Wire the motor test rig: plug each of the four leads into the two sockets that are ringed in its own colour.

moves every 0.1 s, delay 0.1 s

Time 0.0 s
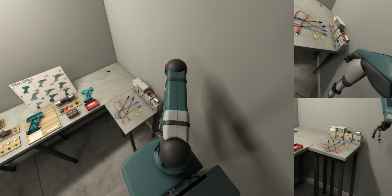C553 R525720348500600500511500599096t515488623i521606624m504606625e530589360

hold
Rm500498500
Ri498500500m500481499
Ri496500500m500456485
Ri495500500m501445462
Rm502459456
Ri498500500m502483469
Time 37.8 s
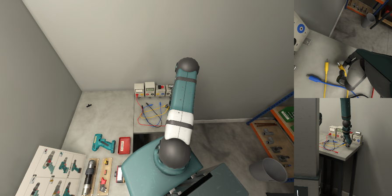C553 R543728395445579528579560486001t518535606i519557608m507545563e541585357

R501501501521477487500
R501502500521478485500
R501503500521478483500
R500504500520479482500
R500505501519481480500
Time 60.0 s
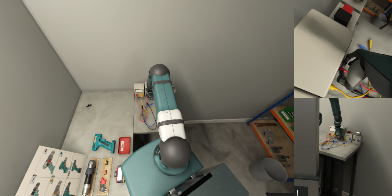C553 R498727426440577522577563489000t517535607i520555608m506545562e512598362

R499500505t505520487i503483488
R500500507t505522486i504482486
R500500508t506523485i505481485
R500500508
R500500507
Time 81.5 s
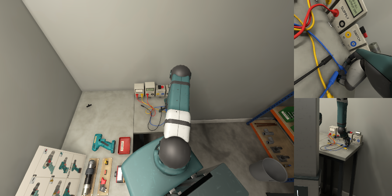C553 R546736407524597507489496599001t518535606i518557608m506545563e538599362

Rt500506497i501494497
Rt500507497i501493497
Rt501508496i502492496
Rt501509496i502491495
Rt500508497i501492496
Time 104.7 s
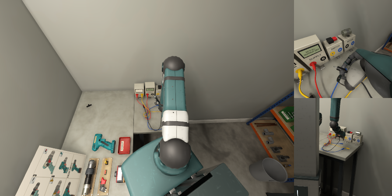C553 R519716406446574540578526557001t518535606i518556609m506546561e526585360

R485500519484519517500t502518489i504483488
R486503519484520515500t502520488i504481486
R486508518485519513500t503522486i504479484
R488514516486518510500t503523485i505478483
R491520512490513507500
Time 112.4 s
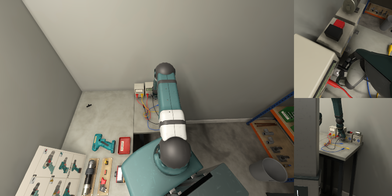C553 R509728428440572535578563503003t518533606i518560608m506543574e518596362

Rt500498500i500499499
Rt501505496i502493495m500500498
Rt502514491i503486490m500500497
Rt502520488i504481487m500500497
Rm500500497
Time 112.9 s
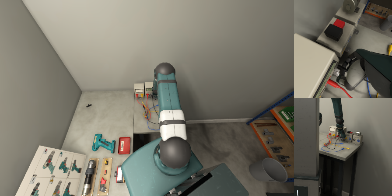C553 R509728428440572535578563503000t518535604i520556606m506544572e518596362

Rt502519489i503481488m500500497
Ri504481488m500500497
Rm500500497
Rm500500497
hold
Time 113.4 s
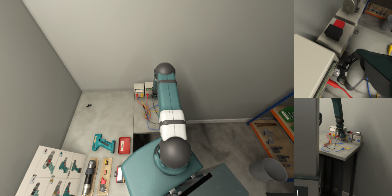C553 R509728428440572535578563503000t518536605i519556607m506544567e518596362

R499500502m500500497
R499499504
R499499506
R499499508i505480486m500501499
R498499509
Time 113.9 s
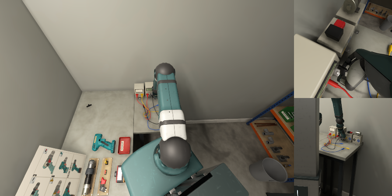C553 R509728429440572535578563503000t517537605i519556607m506544564e518596363

R498498510
R498497511
R498497513
hold
hold
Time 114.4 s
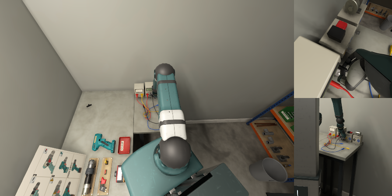C552 R508728431440572535577563502000t517537604i519557607m506545563e518597363

R498498507
R499499503
R500499500
R500500499
R500500499
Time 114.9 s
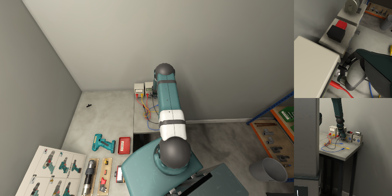C553 R508728430440572536577563503000t517537604i519556607m506545563e518597363

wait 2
Rt501510495i502489494
Rt499500500i500499500
Rt500498500i500502500
Rt500496500i500503500
Rt500494500i499506499m500499503
Rt500493501i499507500m500500506
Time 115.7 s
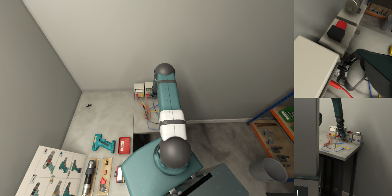C553 R509728430440572535578563503003t518534605i518559608m506545563e518597363

Rt500497501i499505500m500499507
Ri500501500m500500506
Ri500499500m500500505
hold
R501498499
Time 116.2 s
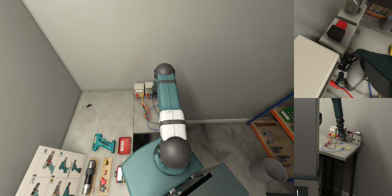C553 R509728430440572535578563503010t517529606i518565607m506544572e518597363

R503496497m500500502
R507490493500501500500
R511483488500502500500
R515478483498505501500
R518475478494508501500
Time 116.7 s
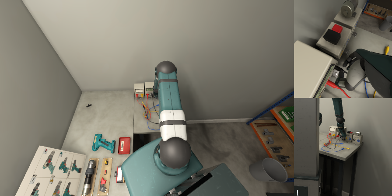C553 R511724427441572536578563502010t517529606i518565607m506544574e520592361

R520479474487513502500
R523487472480519503500
R525494472475523503500
R525497472474525502500
R525498472473525501500
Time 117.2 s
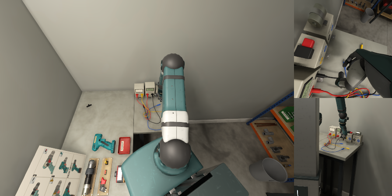C553 R522716414447578532571562466010t517529606i518564607m506544574e525581358

R525499471473525499500
R524501472473525498500
R524502472473525497500
R524507472473524496500
R524514473473523495500
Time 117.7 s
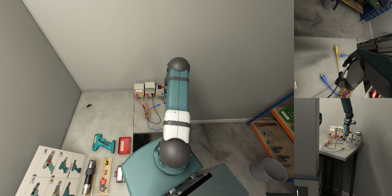C553 R535716399459590514545533417010t517529606i518564607m506544574e533588359

R521519476475520495500
R515520482481514495500
R508515489489508497500
R503507495495504498500
hold
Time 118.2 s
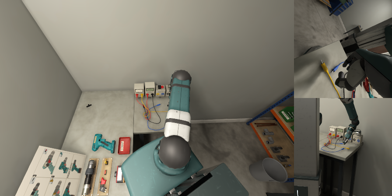C553 R545724387467594491518497402010t517529606i518564607m506544574e540608362

R500500500500500500500
hold
R502501502
R505503505500501500500
R510508508500502500500
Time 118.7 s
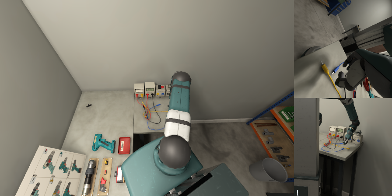C553 R546724387468594490517495402010t517529606i518564607m506544574e541609362

R513514511500502500500
R511518509500502500500
R507520506
R503518503
R501515501
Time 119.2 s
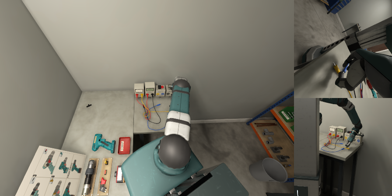C553 R551732391467594491514495401010t517529606i518564607m506544574e543622361

R501510501
R500507500
R500505500
hold
Rt500500501
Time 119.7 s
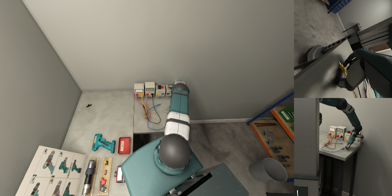C553 R551736392467594491513495401009t517529605i518564607m506544574e543628360

hold
R500501500500500500500
Rt501504501i501496500
hold
Ri500496501
Rt500503500i500496500
Ri500495500
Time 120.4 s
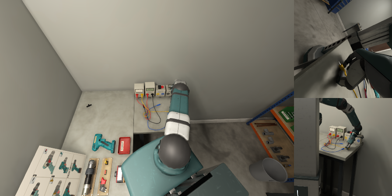C553 R551736392467594491513496401004t517533606i518560608m506544574e543628360

R500502499t500498500
Rt501498500i500499500
Rt501501499i500499499m500500498
Rt501504498i501498498m500500497
Rm500500497
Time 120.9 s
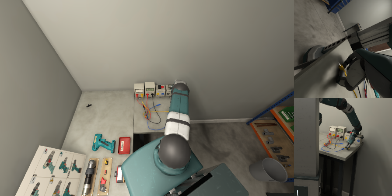C553 R551736392467594491513495401002t517534605i519558607m507544573e543628360

R500499500t501504499i501496499m500500497
R500496500m500500497
R500491500502498501500t500503500i500497500m500500497
R500487501507496503500t500501500i500499500m500500497
R499485502514491505500m500500497
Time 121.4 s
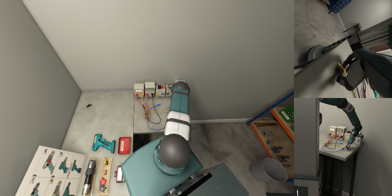C553 R551734392467594493515498401001t518535606i519557607m507544568e543625360

R498486504520485507500
R497489505524481507500m500501500
R497492506526478506500t500502499i500498499
R497495505526477504500i500497499m500501500
R498497506525476502500t500503498i500497498m500500498
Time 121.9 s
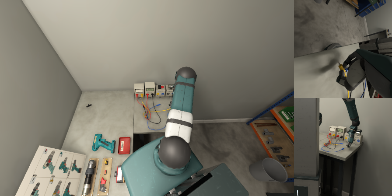C553 R550729395455588516542536417001t518534606i519557608m507545567e544600360

R498499506524475500500i501496498
R498500506524475498500t501504498m500500498
R498500506524475496500m500500498
R498500506523475493500t500505498i500495498
R498500507522474491500t500505498
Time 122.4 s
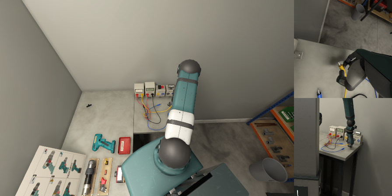C553 R548728399447580529571560464001t518534606i519557607m507545564e544588357

R498501507521475489500
R498501507521475487500
R498501506521476486500
R498502506520477484500
R498503507519477482500
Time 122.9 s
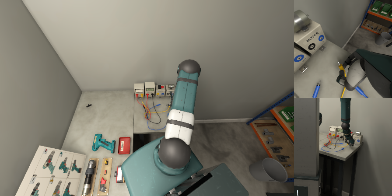C553 R547728402450579535586546521001t518534606i518557608m507545563e544588357

R497505507519478480500
R497506508519479479500
R497509506516483481500
R498511505512488485500
R499513503508493490500
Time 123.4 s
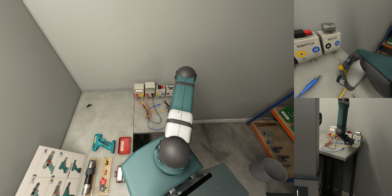C553 R547732406464582543580504559001t518534606i519557608m507545563e544599360

R499513501
R500510500
R500506500500500500500t500503499i501497498
R500503500t499501500i500498499m500500501
Rm500500502
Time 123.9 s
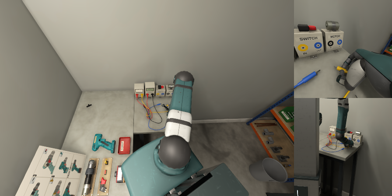C553 R547736406467582546578496563001t518535606i519557607m507545563e544608361

Rt499502499
Rt500503499i501497499
Rt500504499
Rt500509496i502492495
Rt501516491i503485490m500500501
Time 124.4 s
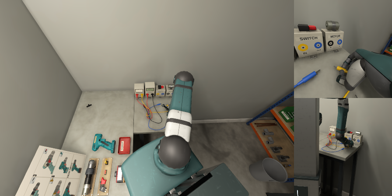C553 R547736406467582546578496563001t518535606i519557608m507545565e544608361

R499500501t502522487i504480486m500500499
R500498501
R499492501i505480485m500500498
R498483501500500501500t503520488i505480486
R495472503499502504500t502516491i504484489m500501498
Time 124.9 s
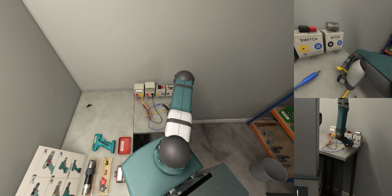C553 R547734406467582546578497563000t517536606i518557608m507545564e544606361

R491462505497504508500t502512494i503487492m500501498
R485460508494507513500t501509495i502490493
R479466511491510518500t501511494i502489492
R475478513489514521500t501510495i502489493
R474489513487516521500t502512493i503488492
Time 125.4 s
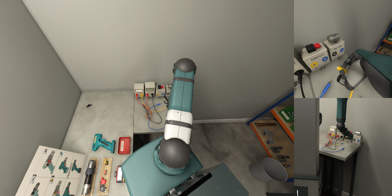C553 R539717410455578543583519552000t517536606i519557608m507545562e539587358

R474497514486517520500t502514492i503486490m500500501
R473502514486518518500t502516490i504484488
R474508513486518516500t502518489i504482487
R477514512487517513500t503520487i505480485
R484520510490513509500t503521486i505479484
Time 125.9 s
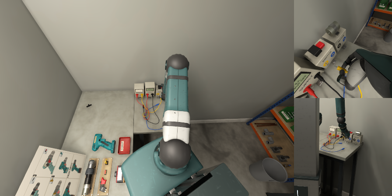C553 R526717417443571542582555517000t517536606i519557608m507545563e530582358

R491523508494507504500
R497521505t502518489i504482487
R499515503t502514492i503485490m500500498
R500509501t501510495i502489493
Rt501509495m500500499
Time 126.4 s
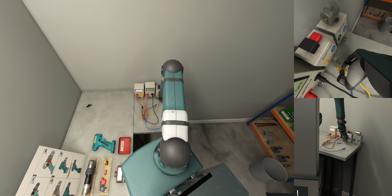C553 R522727420443571541579561505000t517536606i519557608m507546562e526591361

Rm500500501
hold
hold
R501499506500501500500
R501499512500502501500
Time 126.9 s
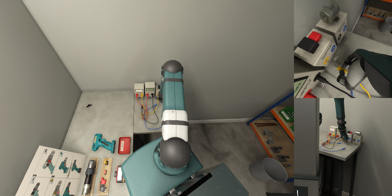C553 R522727420443571541579561505000t517536606i518556608m507546562e526592361

R501499516
R501499515
R501499509500501500500
hold
hold
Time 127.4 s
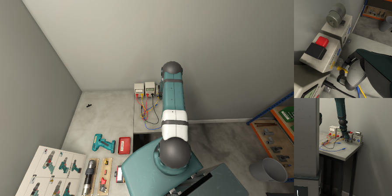C553 R523727426443571543579561503000t517536606i519556608m507546562e526594362

R500500500
hold
R500500501
R500500503
R500500504
R500500503
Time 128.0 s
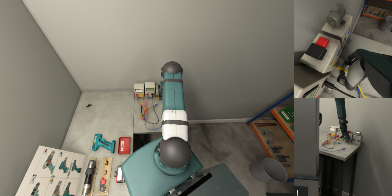C553 R523727427443570543579561503000t517536606i519556608m507546562e526594362

R500500503
R500500503
R499500503
R499499503
R500499504t502512494i503487491
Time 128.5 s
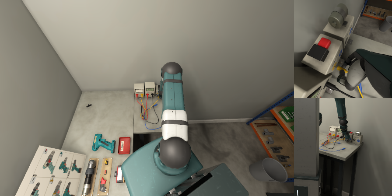C553 R523727428443570543579561503000t517536606i518556608m507546562e526595362

R500499505t502514493i503485490
R500499506t503516491i504483488
R499499507t503518489i504482486
R499499507t504520488i505480484
R499498507501499500500t504521487i505479483
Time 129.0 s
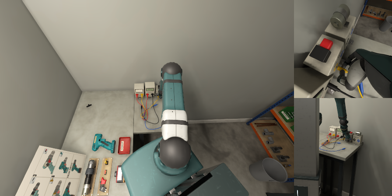C553 R523727430443571542579562503000t517536606i518557608m507546562e526595362

R499498509
R499498510
R499498511
R498497512
R499498510
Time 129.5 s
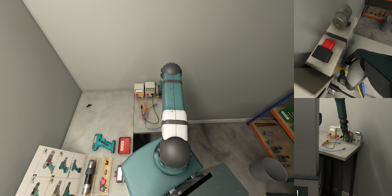C553 R522727432443570542579561504000t516537606i518557608m507546562e526596363

Rt504521486i505479484
R499498507
R500499503
R501499500501500500500
R501500499
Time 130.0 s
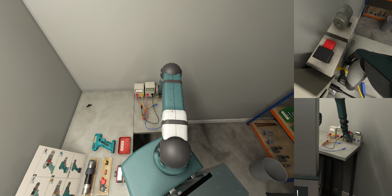C553 R522727432443570543579561504000t516537606i518557608m507546562e526596363

R501500498
hold
Rt504519487i505481486
Rt504521485i505479484
hold
Rt502512493i503489493
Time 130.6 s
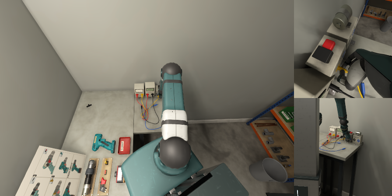C553 R523727431443570543579561504000t517536606i518557608m507546562e526596362

Rt499500500i500499500
Rt499498500i498502500
Rt499496500i494504499
Rt500493500i497508499m500499503
R499500500t500492501m500498507
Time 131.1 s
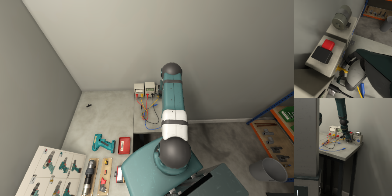C553 R523727431443570543579561504005t517533606i519560609m507545562e526596362

Rt501497500i499503499m500498507
Rm500499507
Rm500500505
Rt500501500m500500504
R501498499
